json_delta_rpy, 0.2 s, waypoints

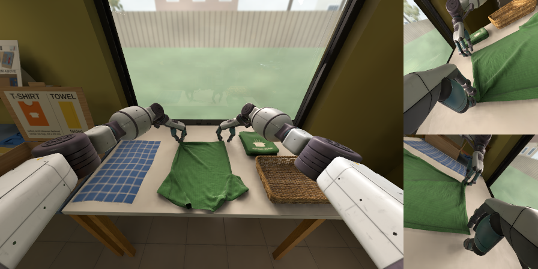R 972 -158 27, 2 5 -100, 33 94 6, 32, tips 21 31 153, 30 84 155, 6 84 155. L 957 144 30, 1 -5 -100, -30 95 -5, 0, tips 23 -49 153, 39 -61 155, 6 -61 154. Base. Head 0 35. Camera 232 0 581, 82 0 -57, 0 -100 0

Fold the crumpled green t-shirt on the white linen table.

{"right": {"position": {"x": 0.4, "y": -0.4, "z": 0.1}, "rotation": {"roll": -0.1, "pitch": 0.0, "yaw": 0.0}, "grip": 0.29, "thumb": {"thumb_x": -0.1, "thumb_y": -1.4, "thumb_z": -0.3}, "index": {"index_x": 0.2, "index_y": 0.5, "index_z": -0.1}, "middle": {"middle_x": -0.1, "middle_y": 1.5, "middle_z": 0.3}}, "left": {"position": {"x": 0.1, "y": 0.0, "z": -0.2}, "thumb": {"thumb_x": 2.1, "thumb_y": -22.7, "thumb_z": -9.8}, "index": {"index_x": -9.5, "index_y": 15.7, "index_z": -7.3}, "middle": {"middle_x": 0.3, "middle_y": 8.5, "middle_z": -4.2}}, "base": {"forward": 0.0, "left": -0.1, "turn_left": 0.0}}
